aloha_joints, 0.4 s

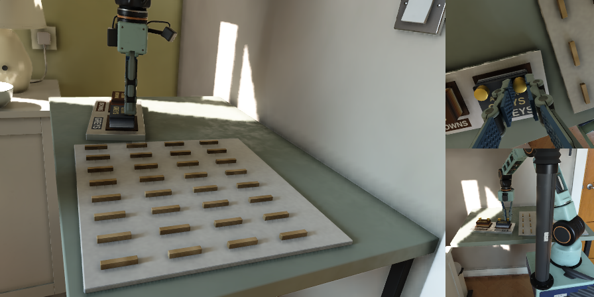R joints -41 22 -17 100 8 59 37, 451 226 76, -1 1 -100, -27 -96 -1, 19. Torso joints 261. Base. Camera 195 -588 319, 50 78 -37, 86 -50 11
[-0.716, 0.390, -0.290, 1.752, 0.144, 1.024, 0.647, 0.14, 0.261, 0.000, 0.000, 0.000]

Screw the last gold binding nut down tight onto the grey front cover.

[-0.883, 0.418, -0.503, 1.754, 0.238, 1.038, 1.533, 0.10, 0.260, 0.000, 0.000, 0.000]
